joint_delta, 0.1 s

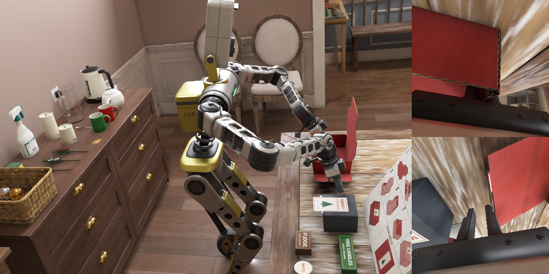R joints 78 47 -97 97 64 -65 58, 514 -221 50, 31 -1 -95, 1 100 0, 20. L joints 66 42 -96 108 27 -67 83, 501 150 29, 61 0 -79, 0 100 0, 9. Torso joints 382. Base. Camera 396 -1500 996, -25 85 -47, 97 20 -15

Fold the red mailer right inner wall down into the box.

R499502502578388497605500 L499498500495500503499497 B500500500
